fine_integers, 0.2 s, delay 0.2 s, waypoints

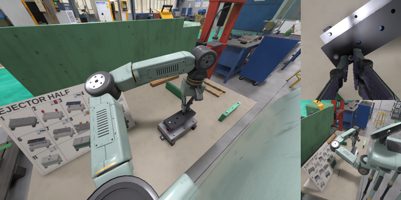R 413 -398 133, 0 0 -100, 56 83 0, 8. Base. Camera 224 -47 505, 61 -42 -67, -57 -82 0
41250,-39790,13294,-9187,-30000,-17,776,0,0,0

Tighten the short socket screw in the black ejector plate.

41294,-39847,13199,-6237,-30759,-13,1495,-4,6,-1
